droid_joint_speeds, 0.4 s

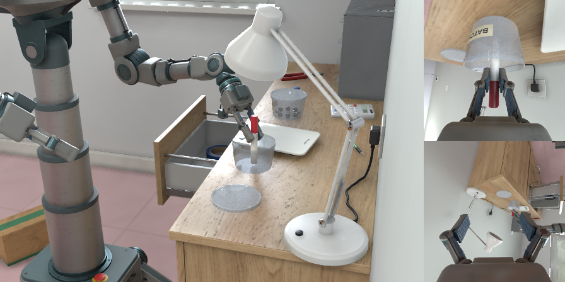R joints -31 36 46 123 87 -79 117, 318 -426 458, 57 48 -67, -76 62 -20, 96. L joints 10 6 -14 95 31 -60 149, 539 71 308, 56 -50 -66, 67 74 1, 17. Torso joints 476. Camera 833 -1141 848, -29 86 -41, 95 31 -2

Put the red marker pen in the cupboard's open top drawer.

[0.00, 0.00, 0.00, 0.00, 0.00, 0.00, 0.00, 0.00, 0.09, 0.03, 0.02, 0.35, -0.03, -0.38, 0.23, 0.88, 0.000]
